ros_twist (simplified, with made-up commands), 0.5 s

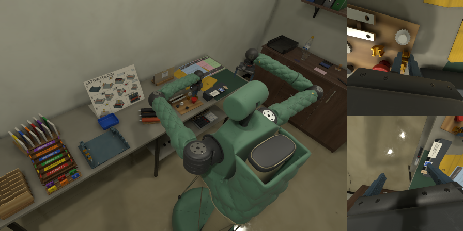R 489 -550 1108, 0 0 -100, 83 56 0, 110. L 744 -336 832, 0 0 -100, 7 -100 0, 18. Base. Camera -277 705 2052, 53 -44 -72, -55 -83 9

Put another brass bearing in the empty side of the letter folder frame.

right_twist: {linear: {x: 0.000, y: 0.000, z: 0.000}, angular: {x: 0.00, y: 0.00, z: 0.00}}
right_gripper: {position: 0.110}
left_twist: {linear: {x: -0.022, y: 0.096, z: 0.122}, angular: {x: 0.00, y: 0.00, z: 0.00}}
left_gripper: {position: 0.000}
cmd_vel: {linear: {x: 0.000, y: 0.000}, angular: {z: 0.000}}
